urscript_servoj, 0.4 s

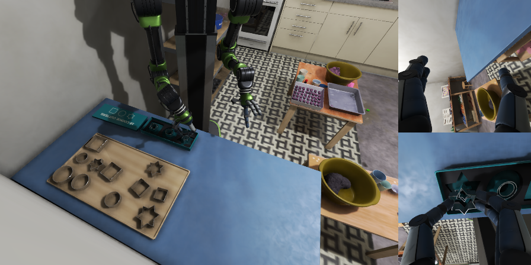R joints -15 -3 119 29 -88 137, 443 -69 870, 0 0 -100, -43 -90 0, 39, tips 0 -29 145, 12 28 147, -12 27 147. L joints 9 -35 140 0 -73 -1, 422 274 941, 94 14 -32, -31 -5 -95, 126, tips 0 75 145, 12 -74 147, -12 -74 147. Torso joints 614. Base. Camera 1058 -22 1612, -64 3 -77, 3 100 1
servoj([-0.2586, -0.0499, 2.0690, 0.5127, -1.5272, 2.3880]) # right
rq_move(176) # right
set_thumb([0.000, -0.029, 0.145]) # right
set_index([0.012, 0.028, 0.147]) # right
set_middle([-0.012, 0.027, 0.147]) # right
servoj([0.1611, -0.6128, 2.4439, 0.0065, -1.2805, -0.0124]) # left
rq_move(0) # left
set_thumb([0.000, 0.075, 0.145]) # left
set_index([0.012, -0.074, 0.147]) # left
set_middle([-0.012, -0.074, 0.147]) # left
set_torso([0.614])
set_base([0.000, 0.000, 0.0000])

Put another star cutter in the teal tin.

servoj([-0.2603, -0.0553, 2.0615, 0.5163, -1.5138, 2.3843]) # right
rq_move(205) # right
set_thumb([0.000, -0.021, 0.144]) # right
set_index([0.012, 0.022, 0.146]) # right
set_middle([-0.012, 0.021, 0.146]) # right
